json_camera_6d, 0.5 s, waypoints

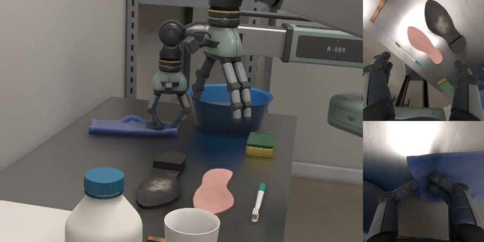R -37 9 1452, -5 95 30, -100 -3 -5, 22, tips 0 -20 146, 12 19 147, -12 19 147. L 69 -33 1033, -5 95 30, -52 -28 81, 126, tips 0 75 145, 12 -74 147, -12 -74 147. Camera 462, 4 -95 -30
{"right": {"position": [-0.037, 0.009, 1.452], "rotation": [0.041, 0.301, -0.953, -0.998, -0.033, -0.053], "gripper": 0.022, "thumb": [0.000, -0.020, 0.146], "index": [0.012, 0.019, 0.147], "middle": [-0.012, 0.019, 0.147]}, "left": {"position": [0.069, -0.033, 1.033], "rotation": [-0.851, 0.119, -0.512, -0.524, -0.275, 0.806], "gripper": 0.126, "thumb": [0.000, 0.075, 0.145], "index": [0.012, -0.074, 0.147], "middle": [-0.012, -0.074, 0.147]}}

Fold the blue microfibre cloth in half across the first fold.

{"right": {"position": [-0.044, 0.011, 1.453], "rotation": [0.040, 0.301, -0.953, -0.998, -0.029, -0.052], "gripper": 0.005, "thumb": [0.000, -0.011, 0.146], "index": [0.012, 0.011, 0.146], "middle": [-0.012, 0.010, 0.146]}, "left": {"position": [0.069, -0.033, 1.032], "rotation": [-0.850, 0.119, -0.512, -0.524, -0.276, 0.806], "gripper": 0.126, "thumb": [0.000, 0.075, 0.145], "index": [0.012, -0.074, 0.147], "middle": [-0.012, -0.074, 0.147]}}
